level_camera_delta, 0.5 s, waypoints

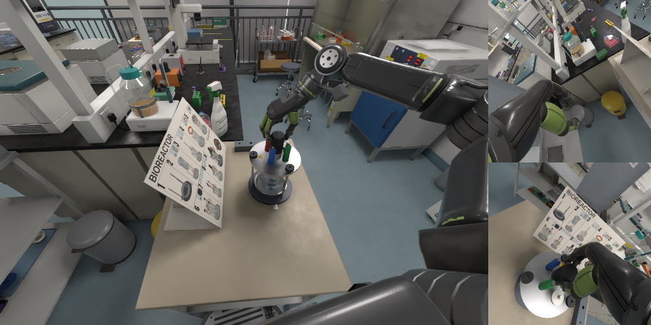R 104 329 424, 1 100 -1, -100 1 -8, 33, tips 13 23 124, 23 71 125, 5 72 125, -10 43 56, -22 42 51. L -476 156 208, -1 100 0, 25 0 -97, 32, tips 15 -23 124, 21 -71 125, 4 -70 125, -12 -71 121, -27 -72 109. Base. Head -15 46. Camera 582, 0 72 69, 100 0 0

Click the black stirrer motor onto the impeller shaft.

R501512499499500499485t506541482i497477493m500478491r500500500l501499501 L500500501500500500501t501500500l500500500 B500500500 E501500
